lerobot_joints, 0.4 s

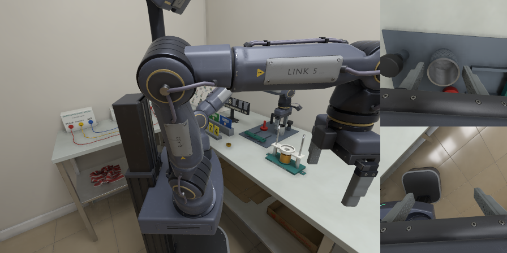R joints 18 -2 17 92 -19 89 0, 365 -316 314, 0 0 -100, 0 -100 0, 110. L joints 21 50 2 54 -22 70 -70, 589 434 62, 0 0 -100, -83 -56 0, 69. Torso joints 523. Base. Camera 110 -622 588, -8 90 -43, 100 6 -6
{"right_j1.pos": 17.7, "right_j2.pos": -1.7, "right_j3.pos": 17.1, "right_j4.pos": 92.3, "right_j5.pos": -19.5, "right_j6.pos": 89.1, "right_j7.pos": -0.3, "right_grip.pos": 100, "left_j1.pos": 21.5, "left_j2.pos": 50.4, "left_j3.pos": 2.2, "left_j4.pos": 54.0, "left_j5.pos": -21.9, "left_j6.pos": 69.8, "left_j7.pos": -69.6, "left_grip.pos": 63, "t1.pos": 523.4, "forward.pos": 0.0, "left.pos": 0.0, "turn_left.pos": 0.0}

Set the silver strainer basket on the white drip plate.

{"right_j1.pos": 17.7, "right_j2.pos": -1.7, "right_j3.pos": 17.1, "right_j4.pos": 92.3, "right_j5.pos": -19.5, "right_j6.pos": 89.1, "right_j7.pos": -0.3, "right_grip.pos": 100, "left_j1.pos": 21.8, "left_j2.pos": 51.0, "left_j3.pos": 2.0, "left_j4.pos": 54.5, "left_j5.pos": -21.9, "left_j6.pos": 68.7, "left_j7.pos": -69.5, "left_grip.pos": 46, "t1.pos": 523.4, "forward.pos": 0.3, "left.pos": 0.0, "turn_left.pos": 0.0}
